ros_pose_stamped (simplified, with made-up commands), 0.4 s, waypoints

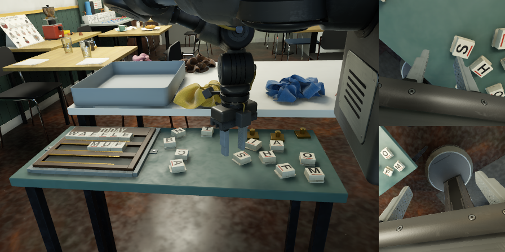R 322 -78 330, 0 0 -100, -26 -96 0, 110. L 372 344 61, 1 1 -100, 71 -70 0, 44. Base. Camera -294 274 437, 87 24 -42, 25 -97 -5
right_pose: {position: {x: 0.3223, y: -0.0779, z: 0.3303}, orientation: {x: 0.991, y: -0.132, z: -0.001, w: 0.001}}
right_gripper: {position: 0.1100}
left_pose: {position: {x: 0.3722, y: 0.3436, z: 0.0611}, orientation: {x: -0.922, y: -0.386, z: -0.004, w: 0.001}}
left_gripper: {position: 0.0437}
base: {forward: 0.0000, left: 0.0000, turn_left: 0.000}

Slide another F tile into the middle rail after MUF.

right_pose: {position: {x: 0.3222, y: -0.0781, z: 0.3303}, orientation: {x: 0.992, y: -0.128, z: 0.001, w: -0.002}}
left_pose: {position: {x: 0.3679, y: 0.2332, z: 0.0534}, orientation: {x: -0.968, y: -0.253, z: -0.001, w: -0.002}}
base: {forward: 0.0001, left: 0.0000, turn_left: 0.000}
